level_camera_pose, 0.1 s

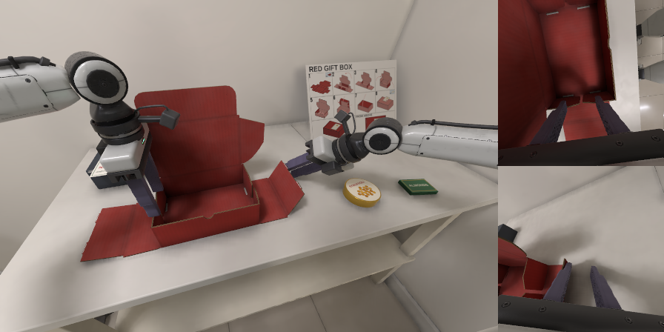R 122 374 437, -57 71 40, 82 53 22, 42. L -216 328 288, -1 100 2, 26 2 -97, 63. Base. Head -16 39. Camera 411, 0 63 78, 100 0 0
R530594359443571540582553522042 L446582322499600502526502403063 B500500500 E500500

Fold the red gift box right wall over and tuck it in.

R528594358437568538577560520042 L446585321499600502526502403064
